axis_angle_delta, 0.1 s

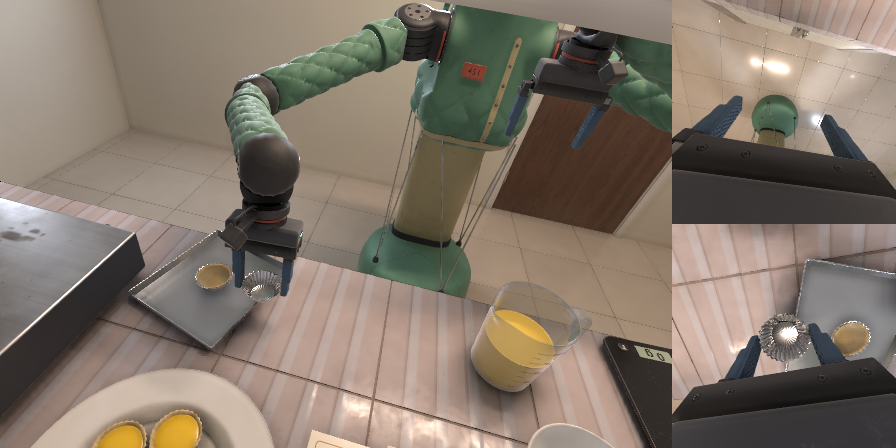R 952 -377 78, 18 1 -98, 9 -100 0, 67. L 640 43 304, 0 0 -100, 0 -100 0, 110. Camera 1336 -211 540, -78 -12 -62, -23 97 11

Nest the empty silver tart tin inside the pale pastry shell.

right position: -1.3 -4.5 -0.1; rotation: -0.57 0.81 0.11 0.2; gripper: 6.4
left position: 0.0 0.0 0.0; rotation: -0.84 -0.51 0.17 0.1
